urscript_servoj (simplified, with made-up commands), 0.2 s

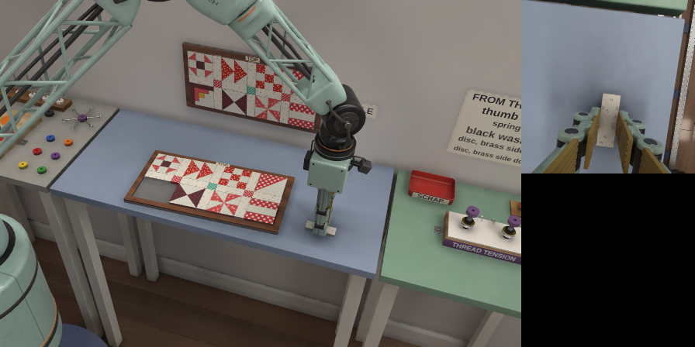R joints 62 42 97 0 41 29, 406 -721 30, 0 0 -100, -100 2 0, 24. Torso joints 57. Base. Camera -482 -810 972, 72 20 -67, 30 -95 3
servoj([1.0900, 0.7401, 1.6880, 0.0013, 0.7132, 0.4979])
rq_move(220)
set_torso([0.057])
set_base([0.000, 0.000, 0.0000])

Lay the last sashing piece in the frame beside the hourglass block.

servoj([1.0898, 0.7257, 1.6847, 0.0012, 0.7312, 0.4981])
rq_move(228)
